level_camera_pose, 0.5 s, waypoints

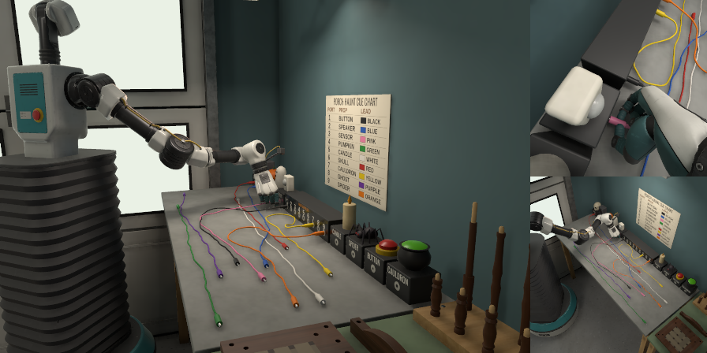R 31 406 1527, 18 90 40, 27 34 -90, 0, tips 15 37 105, 19 56 108, 7 45 62, -10 43 56, -22 42 51. Base. Camera 419, 0 19 98, 100 2 0
R508601632518590540527534410000t500500500i500500500m500500500r500500500l500500500 B500500500

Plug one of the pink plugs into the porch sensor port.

R510600633519590539526534410000t506523484i506477483
